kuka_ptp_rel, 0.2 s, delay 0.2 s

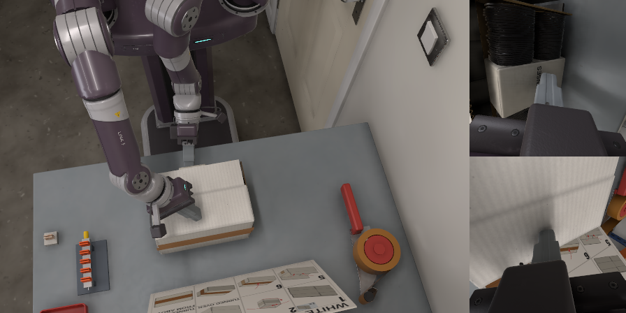R joints -8 49 16 81 -121 -33 -48, 551 -14 162, 16 50 -85, -12 87 48, 0. L joints -47 37 63 88 34 -56 -83, 386 -13 63, 74 -12 -67, -66 10 -75, 0. Torso joints 799. Base. Camera 895 4 1205, -41 9 -91, 18 98 1

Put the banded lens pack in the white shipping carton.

R: PTP_REL {A1 0.01, A2 0.05, A3 -0.03, A4 -0.04, A5 -0.04, A6 -0.02, A7 0.04}
L: PTP_REL {A1 0.03, A2 2.38, A3 -0.67, A4 -2.45, A5 2.94, A6 -1.91, A7 -0.83}
